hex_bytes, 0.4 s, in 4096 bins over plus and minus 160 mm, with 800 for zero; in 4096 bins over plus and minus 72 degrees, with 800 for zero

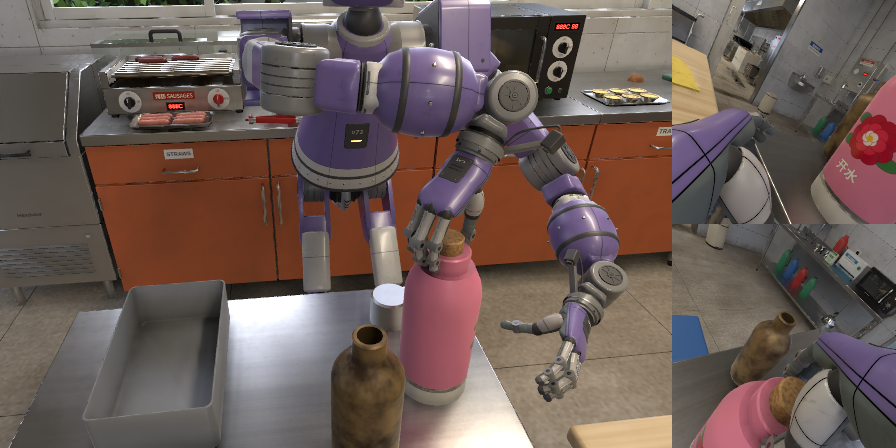R 157 381 571, 0 100 -2, -77 -1 -63, 56, tips 15 11 124, 22 82 125, 5 81 125, -13 75 122. L 299 589 585, -91 40 -9, -3 14 99, 96, tips 15 31 112, 21 -123 112, 4 -124 113, -13 -125 110. Base. Camera 633, 0 50 86, 100 0 0

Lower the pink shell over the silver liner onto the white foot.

7FD8007D98068018016637DC6C882780F8D68187F788A81880081C801800800800800800800000800800800800800800800800800800800800800800800
